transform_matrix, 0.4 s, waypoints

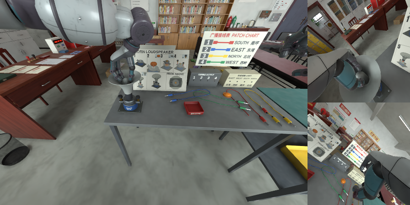R 661 -396 1144, 40 -13 -91, 91 12 39, 40, tips 22 17 145, 22 99 147, 9 54 93. L 721 229 1014, -1 0 -100, -18 -98 0, 29, tips 23 -33 153, 30 -83 155, 5 -82 154. Base. Camera 252 11 1273, 74 11 -66, 14 -99 0
right matrix: -0.058 0.913 0.403 0.661 0.984 0.120 -0.130 -0.396 -0.167 0.389 -0.906 1.144; gripper: 0.040; thumb: 0.022 0.017 0.145; index: 0.022 0.099 0.147; middle: 0.009 0.054 0.093
left matrix: 0.983 -0.183 -0.006 0.721 -0.183 -0.983 0.002 0.229 -0.006 -0.001 -1.000 1.014; gripper: 0.029; thumb: 0.023 -0.033 0.153; index: 0.030 -0.083 0.155; middle: 0.005 -0.082 0.154
base: 0.000 0.000 0.000

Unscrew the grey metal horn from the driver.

right matrix: -0.058 0.914 0.403 0.661 0.984 0.120 -0.130 -0.395 -0.168 0.389 -0.906 1.144; thumb: 0.021 0.017 0.145; index: 0.021 0.099 0.146
left matrix: 0.492 -0.870 -0.007 0.719 -0.870 -0.492 0.001 0.228 -0.004 0.005 -1.000 1.014; gripper: 0.037; thumb: 0.022 -0.028 0.153; index: 0.030 -0.087 0.155; middle: 0.005 -0.086 0.154
